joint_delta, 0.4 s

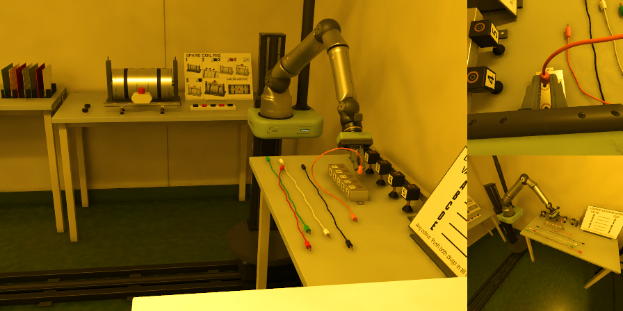R joints -30 44 -21 96 -7 0 27, 731 143 929, 70 0 -71, 0 -100 0, 13. Torso joints 524. Base. Camera 2217 -485 1545, -93 12 -35, 12 99 2

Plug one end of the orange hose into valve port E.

R500525498496506478503487 B500500500
